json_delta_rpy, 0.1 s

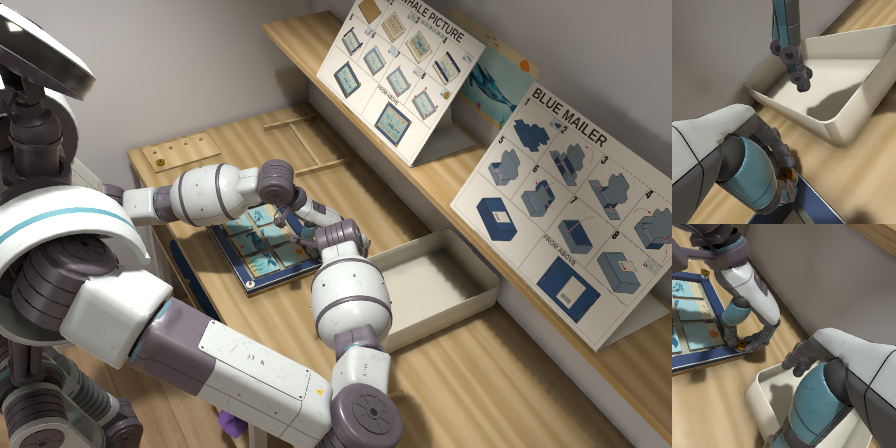R 616 -53 135, 0 1 -100, 82 58 0, 110, tips 22 -7 153, 34 123 155, 9 123 155. L 646 104 60, 1 2 -100, -92 39 0, 15, tips 22 -41 153, 34 -77 155, 9 -75 154. Base. Camera -25 -972 1342, 40 61 -68, 86 -51 5

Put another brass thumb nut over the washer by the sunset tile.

{"left": {"position": {"x": 0.6, "y": 0.9, "z": -0.1}, "rotation": {"roll": -0.1, "pitch": 0.2, "yaw": -10.9}, "grip": 0.00, "thumb": {"thumb_x": -0.3, "thumb_y": 1.3, "thumb_z": 0.0}}}
